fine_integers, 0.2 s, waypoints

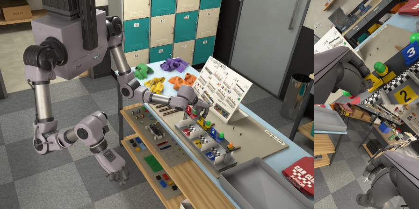R 481 -331 324, 0 0 -100, 100 0 0, 43, tips 15 18 124, 23 76 125, 5 76 125, -11 40 65, -27 38 59. L 536 369 185, 2 6 -100, -54 -84 -6, 0, tips 15 -40 124, 21 -54 125, 5 -54 125, -12 -42 56, -28 -39 51. Base. Camera 979 -952 1203, -40 72 -57, 86 51 4
48067,-33056,32444,-22225,-22194,49,4252,1483,1827,12449,2309,7578,12530,500,7581,12493,-1131,4006,6549,-2707,3769,5910,53595,36918,18527,-29535,8661,2,0,1453,-4007,12380,2105,-5426,12524,500,-5382,12479,-1169,-4208,5649,-2758,-3938,5090,0,0,0

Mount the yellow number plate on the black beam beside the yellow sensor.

48077,-33063,32423,-22225,-22193,46,4233,1452,1799,12449,2310,7633,12526,500,7616,12486,-1150,3962,6526,-2712,3767,5919,53589,36916,18250,-29538,8666,7,0,1661,-5559,11799,1998,-4575,12197,500,-4709,12146,-1152,-4170,5672,-2725,-3907,5166,1,0,0
